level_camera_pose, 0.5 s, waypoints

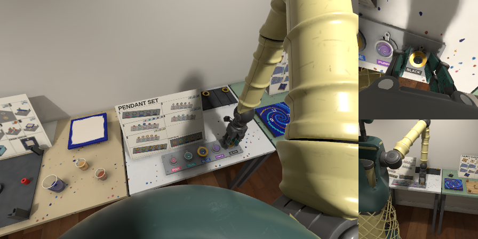R 276 778 471, -2 100 -2, 96 3 30, 46. Base. Head -16 51. Camera 1639, 0 78 63, 100 0 0
R569694368498600498596503530046 B500500500 E500500

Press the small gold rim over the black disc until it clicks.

R569692368500600499596500530046
